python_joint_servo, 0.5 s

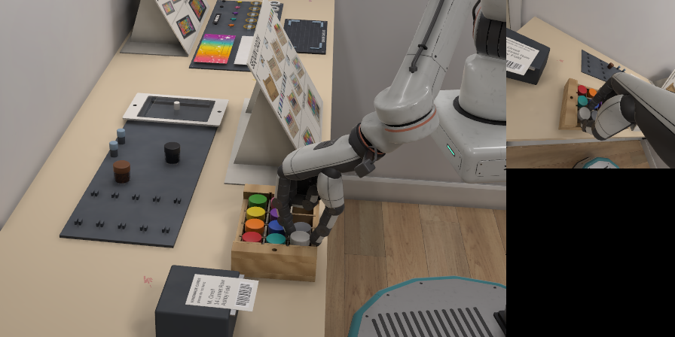R joints -51 32 102 -69 65 104, 538 361 67, 6 -1 -100, 81 -59 5, 13, tips 22 42 176, 22 90 178, 9 62 96, -14 59 85, -31 57 77. Torso joints 523. Base. Camera 801 1549 859, -13 -86 -49, -99 13 2
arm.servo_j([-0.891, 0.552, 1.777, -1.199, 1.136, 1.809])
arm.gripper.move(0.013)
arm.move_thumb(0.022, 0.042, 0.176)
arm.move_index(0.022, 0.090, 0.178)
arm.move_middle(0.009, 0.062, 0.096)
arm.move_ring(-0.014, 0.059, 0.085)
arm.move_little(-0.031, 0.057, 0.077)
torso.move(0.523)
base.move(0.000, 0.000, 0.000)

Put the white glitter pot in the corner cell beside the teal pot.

arm.servo_j([-0.890, 0.565, 1.778, -1.198, 1.123, 1.833])
arm.gripper.move(0.000)
arm.move_thumb(0.022, 0.045, 0.176)
arm.move_index(0.022, 0.086, 0.177)
arm.move_middle(0.009, 0.062, 0.097)
arm.move_ring(-0.014, 0.059, 0.086)
arm.move_little(-0.030, 0.057, 0.078)
